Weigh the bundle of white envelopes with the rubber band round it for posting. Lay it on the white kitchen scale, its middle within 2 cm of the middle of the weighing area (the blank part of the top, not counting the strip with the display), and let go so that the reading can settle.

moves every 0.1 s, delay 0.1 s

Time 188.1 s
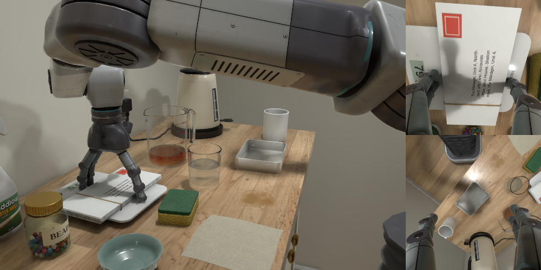C516 R543516485500600500409500458126t500425646i512574647m488574647e639471476 L452580433500600500591499459126t500575646i512428647m488427646e479491348

L502487499
L502478498
L504467497
L507460495i500501500
L510456494e502499488
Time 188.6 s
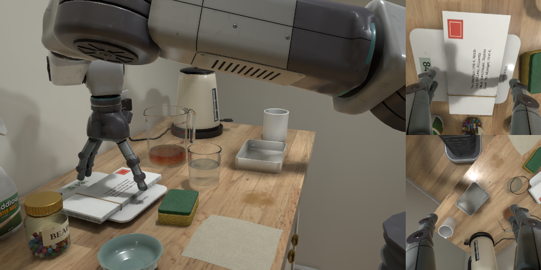C516 R543516485500600500409500458126t500425646i512574647m488574647e639471476 L452570433500600500591500459126t500575646i512425647m488426646e480489344

L512459492e502500488
L512464491
L510470493
L507479495
L505487497
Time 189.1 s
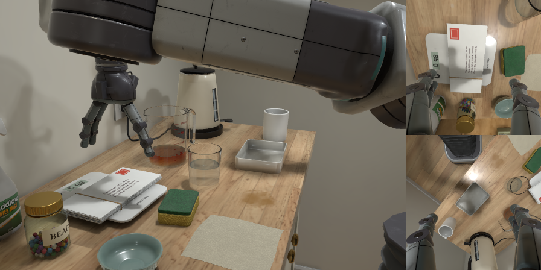C516 R543516485500600500409500458126t500425646i512574647m488574647e639471476 L457553429500600500591500459126t500575646i512426647m488426646e481490338

hold
L502497499
hold
hold
hold
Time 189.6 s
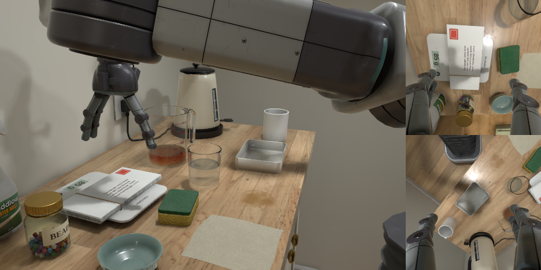C516 R543516485500600500409500458126t500425646i512574647m488574647e639471476 L458550429500600500591499459126t500575646i512426647m488426646e481489337

hold
hold
hold
hold
hold
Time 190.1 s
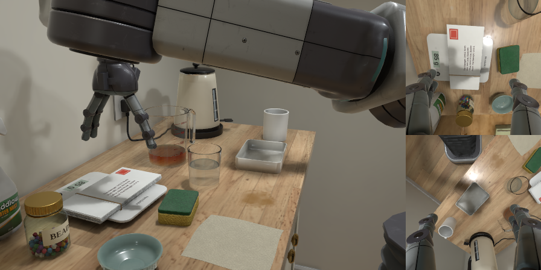C516 R543516485500600500409500458126t500425646i512574647m488574647e639471476 L458550429500600500591499459126t500575646i512426647m488426646e481489338

done
